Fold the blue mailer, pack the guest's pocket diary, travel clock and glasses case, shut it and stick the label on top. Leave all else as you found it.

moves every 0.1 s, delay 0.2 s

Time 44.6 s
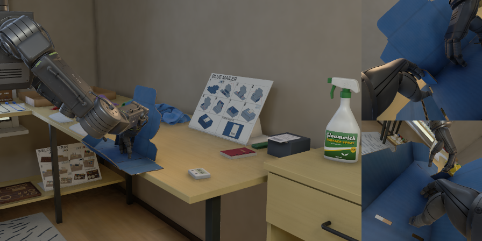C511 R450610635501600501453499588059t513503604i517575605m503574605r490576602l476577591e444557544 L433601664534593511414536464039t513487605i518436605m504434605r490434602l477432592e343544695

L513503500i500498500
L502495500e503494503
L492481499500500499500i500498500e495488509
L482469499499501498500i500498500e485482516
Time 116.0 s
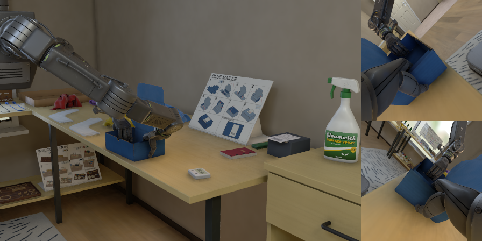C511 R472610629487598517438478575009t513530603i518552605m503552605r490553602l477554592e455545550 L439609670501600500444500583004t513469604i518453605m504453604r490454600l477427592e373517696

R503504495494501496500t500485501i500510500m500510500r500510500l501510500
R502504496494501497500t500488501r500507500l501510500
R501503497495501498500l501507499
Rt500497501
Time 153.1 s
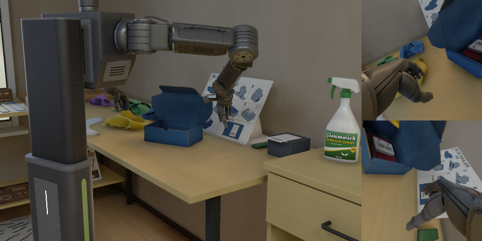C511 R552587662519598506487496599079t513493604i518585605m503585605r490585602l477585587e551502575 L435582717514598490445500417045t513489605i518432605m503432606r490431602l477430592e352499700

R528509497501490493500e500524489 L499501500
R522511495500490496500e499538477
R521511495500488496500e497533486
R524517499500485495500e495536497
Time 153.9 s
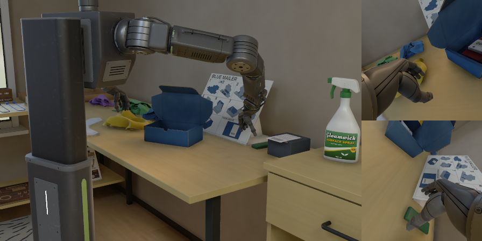C511 R574597659529595515453500589079t513493604i518585605m503585605r490585602l477585587e549518575 L435582717514598490445500417045t513489605i518432605m503432606r490431602l477430592e352500700

R500501498
hold
hold
hold
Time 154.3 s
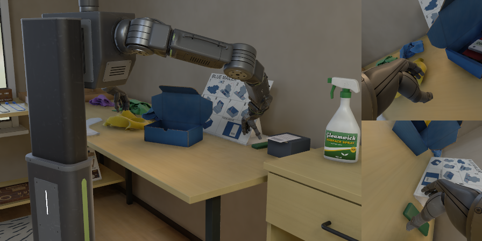C511 R575598660529594517450500587079t513493604i518585605m503585605r490585602l477585587e549520576 L435582717514598490445500417045t513489605i518432605m503432606r490431602l477430592e352500700

hold
R499500500
L498501500
R499500500
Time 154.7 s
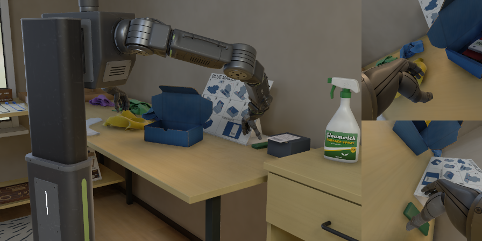C511 R575598660529594517450500587079t513493604i518585605m503585605r490585602l477585587e549520576 L435582717514598490445500417045t513489605i518432605m503432606r490431602l477430592e352500700

hold
hold
hold
R502508501t500505500i500496500m500495500r500494500l500496502
R505515502t500511500i500490500m500490500r500489500l500492504
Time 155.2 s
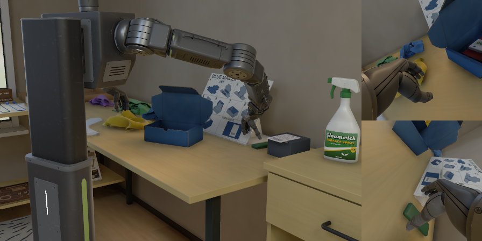C511 R575598660529594517450500587079t513493604i518585605m503585605r490585602l477585587e549519576 L435582717514598490445500417045t513489605i518432605m503432606r490431602l477430592e351500700

R510520505t500512500i500489500m500488500r500488500l500490504
R513519507t500505500i500496500m500498500r500496500l500494502
R514518508t500509500i500496500m500497500r500496500l500496501
R514517507500501499500t500502500i500499500m500498500
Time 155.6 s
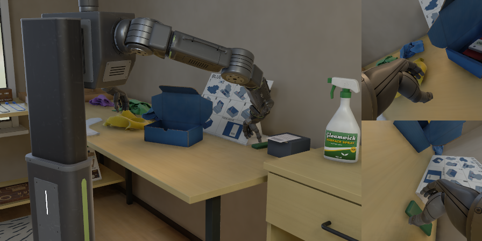C511 R578604662529594517450500586058t513504605i518575606m503575605r490574602l477576591e547525581 L435582717514598490445500417045t513489605i518432605m503432606r490431602l477430592e351500700

R512516506t500502500i500497500m500495500
R510515505t500507500i500497500m500498500
R505511503t501518498i500492500m500496500
Rt501523496i500489499m500495499
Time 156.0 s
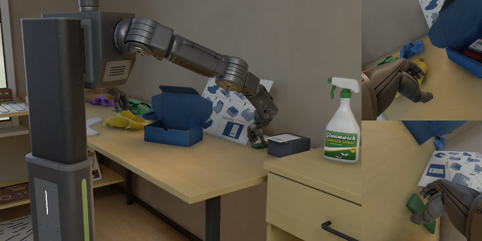C511 R583610664529594517450500587051t513508605i518572606m503572605r490572602l476574592e543532589 L435582717514598490445500417045t513489605i518432605m503432606r490431602l477430592e351500700

Rt499493500i500501500m500500499
R501503499t499485501m500502500
Rt499483500i500503499m500503500
Rt500493500i500503500
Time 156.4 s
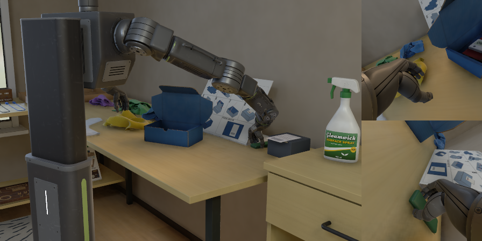C511 R583610665529594517450499587045t513512605i517570605m503570605r490572602l476574592e542533590 L435582717515598490445500417045t513489605i518432605m503432606r490431602l477430592e351500700

Rt500503500i500498500m500497500r500497500l500497500
R500501499i500494500m500495500r500495500l500494500
Rr500495500 L500501499
Rt500504500m500495500r500495500l500495500
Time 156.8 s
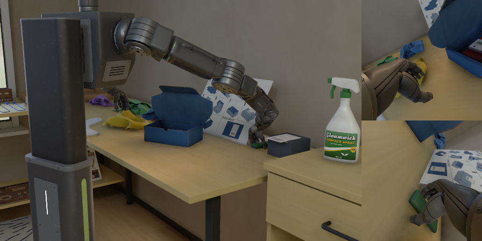C511 R583610665530594517450499587049t513508605i517570605m503569605r490570602l477571592e542533591 L435582717514598490445500417045t513489605i518432605m503432606r490431602l477430592e352500700

R500501499t500504500i500495500m500495500r500495500l500494500
Rt500504500m500495500r500495500l500494500
Rt500504500i500495500m500495500r500495500l500495500
Rt500501500i501495500m500499500r500495500l500495500
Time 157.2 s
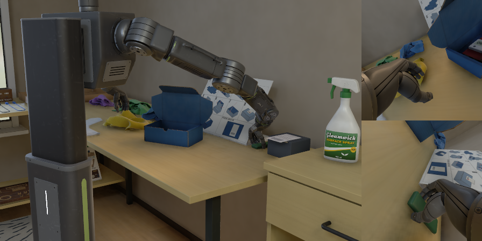C511 R583610665530594517451500587039t513512605i517565605m503564605r490563602l476564592e542533590 L435582717514598490445500417045t513489605i518432605m503432606r490431602l477430592e351500700

Rt500499500m500501500r500495500l500494500
Ri500496501r500501500
Ri500496500r500501500l501495500
Rt500501500i500495500l501495500
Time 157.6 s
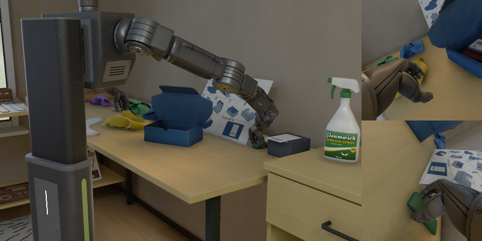C511 R583610665530594517451500587039t513511605i518562605m503564605r490560602l476557592e542532590 L435582717514598490445500417045t513489605i518432605m503432606r490431602l477430592e351500700

Rt500509499i500495499m500498500r500499500l500502500
R500501499t501522495i500489497m500494498r500497499
Rt503534490i500483495m500491497r500496499
Rt503534489i500480494m500491497r500495499
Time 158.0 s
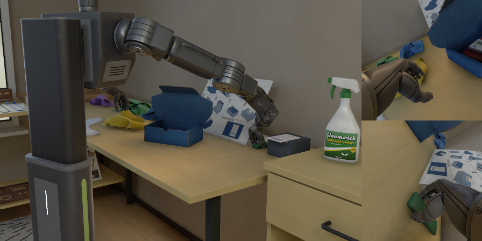C511 R583610665530594517451500587036t513513605i517562606m503563605r490560602l477557592e542532590 L435582717514598490445500417045t513489605i518432605m503432606r490431602l477430592e352500700

R500500499t502526493i499482495m500492498r500497500l500499500
Rt502527492i499481495
Rt502525493i499482495
Rt502524494i500483496
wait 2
R495490497
R488480493
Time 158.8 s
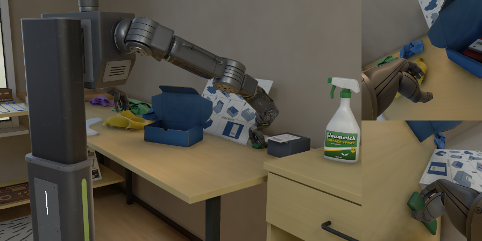C511 R584610665530594517451500587034t513515604i518561606m503562605r489559602l476557592e542532590 L435582717514598490445500417045t513489605i518432605m503432606r490431602l477430592e351500700

R479469489500501500500e519463464
R472466485500503500500t501528492i499482495r500497499
R469469487500507501500t502531490i499480494m501491498r500496499
R469475490500510501500t502534488i499478493m501490497
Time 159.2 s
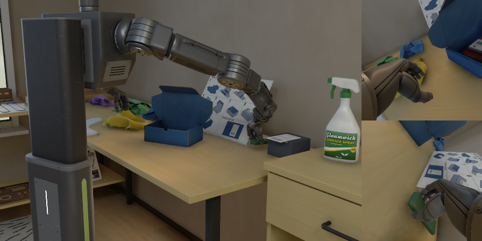C511 R579602662531594517451501587034t513514604i518561606m503562605r489559602l476557592e548522579 L435582717514598490445500417045t513489605i518432605m503432606r490431602l477430592e351500700

R471479493500512501500
R473482493500512501500r501496499e505455500
R475484494500511501500
R477487496500510502500
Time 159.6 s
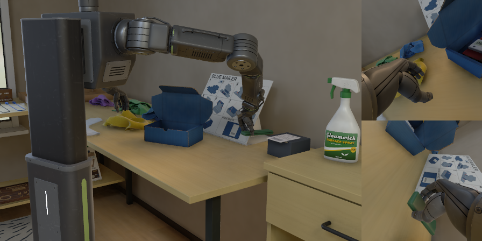C511 R569593659533594512463501593034t513515604i517561606m504562605r489558602l476557592e551506575 L435582717514598490445500417045t513489605i518432605m503432606r490431602l477430592e352500700

R480488496500510501500
R484490497501509500500
R490493498501506499500
hold
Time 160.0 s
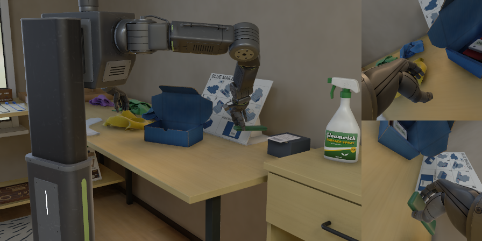C511 R562589657532594509473501596034t513515604i517561606m504562605r490558602l476557592e551505571 L435582717514598490445500417045t513489605i518432605m503432606r490431602l477430592e352500700

R498500500500501500500t501529491i500480494m500491497r500497499
Rt500524494i500483496m500493498
R499500499
R496500500500501500500r500498500
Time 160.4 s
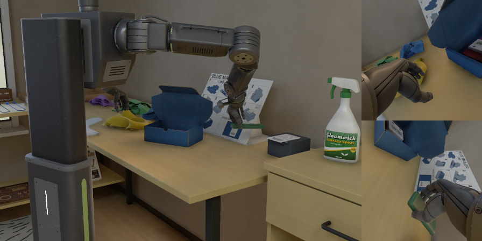C511 R560587656533594507478500598034t513515604i518561606m503562605r490558602l476557592e551507568 L435582717514598490445500417045t513489605i518432605m503432606r490431602l477430592e352500700

R484500507500505500500
R469501516500510500500
R455501525500515500500
R446499531501518499500t502527493i499483495r500497499
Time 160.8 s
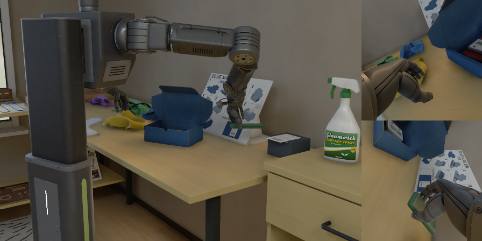C511 R557587658533594506482500598034t512514605i518561606m503562605r490559602l476557592e551509569 L435582717514598490445500417045t513489605i518432605m503432606r490431602l477430592e352500700

R442499533501519499500t503530491i499482495m500492498r500496499e495519545
R441499534501519499500t503533489i499480494m500491497e491518554
R442499533500517500500t503535488i500479493e487517557
R443500533500516500500r501496499e481518560
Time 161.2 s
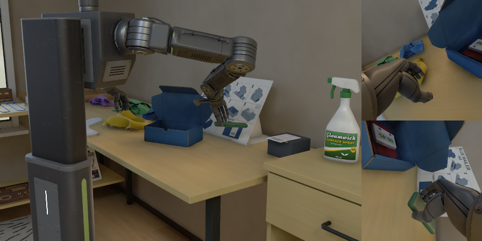C511 R538587668534594499504500600034t512514605i517561606m503562605r489558602l476557592e549517584 L435582717514598490445500417045t513489605i518432605m503432606r490431602l477430592e352499700

R445500532500514500500t503534488e477515559
R446501532500513500500e472513559
R446501531500512500500e467503562
R446501532500512500500e463489565
